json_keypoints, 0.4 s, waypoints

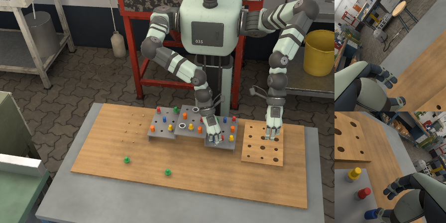R 529 95 933, -1 -1 -100, 87 50 -1, 25, tips 12 21 104, 20 58 105, 6 59 106, -8 34 56. L 571 302 1053, 0 -1 -100, -100 -9 0, 26, tips 12 -19 104, 20 -58 105, 5 -59 105, -8 -34 55. Base. Camera 1514 213 2103, -67 -21 -71, -23 97 -7
{"right": {"points": [530.1, 95.4, 1053.1, 509.5, 83.5, 933.3, 548.9, 106.1, 932.9], "thumb": [12.0, 20.5, 104.0], "index": [19.8, 58.3, 105.5], "middle": [5.7, 58.7, 105.6], "ring": [-8.2, 33.7, 55.5]}, "left": {"points": [570.5, 302.4, 1173.0, 547.6, 299.6, 1053.0, 593.8, 303.8, 1053.0], "thumb": [12.5, -19.4, 104.5], "index": [19.9, -58.4, 105.5], "middle": [5.0, -58.5, 104.9], "ring": [-8.2, -34.0, 55.3]}, "base": [0.0, 0.0, 0.000]}

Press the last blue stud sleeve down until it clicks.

{"right": {"points": [552.1, 71.2, 1088.3, 532.6, 60.8, 968.2, 572.3, 81.2, 968.3], "thumb": [13.0, 20.5, 105.0], "index": [19.8, 58.4, 105.3], "middle": [5.7, 57.7, 105.6], "ring": [-9.2, 33.8, 55.5]}, "left": {"points": [572.2, 303.1, 1172.6, 549.1, 300.2, 1052.6, 595.3, 304.4, 1052.6], "thumb": [12.6, -19.5, 104.5], "index": [19.9, -59.0, 105.4], "middle": [5.0, -57.9, 104.9], "ring": [-8.2, -34.0, 55.4]}, "base": [0.0, 0.1, 0.000]}
